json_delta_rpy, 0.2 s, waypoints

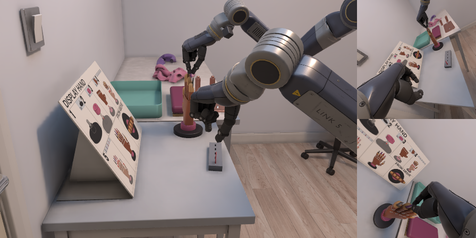R 578 -123 238, 16 -14 -98, 95 31 11, 0, tips 15 40 124, 17 51 125, 6 45 62, -10 43 56, -22 42 51. L 397 302 222, 15 -13 -98, -74 64 -20, 11, tips 15 -28 124, 15 -66 126, 6 -44 74, -10 -40 66, -21 -39 59. Base. Camera 273 883 494, 30 -87 -38, -94 -33 0

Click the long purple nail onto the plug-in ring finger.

{"right": {"position": {"x": -0.5, "y": -0.5, "z": -7.6}, "rotation": {"roll": 0.0, "pitch": 0.4, "yaw": 0.0}, "thumb": {"thumb_x": 3.1, "thumb_y": 11.9, "thumb_z": -4.0}, "index": {"index_x": 2.1, "index_y": -12.4, "index_z": -5.4}, "middle": {"middle_x": 0.0, "middle_y": 0.0, "middle_z": -0.1}, "ring": {"ring_x": -0.1, "ring_y": 0.3, "ring_z": -0.1}, "little": {"little_x": 0.4, "little_y": 0.0, "little_z": -0.1}}, "left": {"position": {"x": 0.7, "y": -0.2, "z": -0.1}, "thumb": {"thumb_x": 0.1, "thumb_y": 0.1, "thumb_z": 0.0}, "index": {"index_x": 0.4, "index_y": 0.1, "index_z": 0.0}, "middle": {"middle_x": -0.4, "middle_y": 0.0, "middle_z": -0.7}, "little": {"little_x": 0.2, "little_y": 0.0, "little_z": 0.1}}, "base": {"forward": 0.0, "left": 0.1, "turn_left": 0.0}}
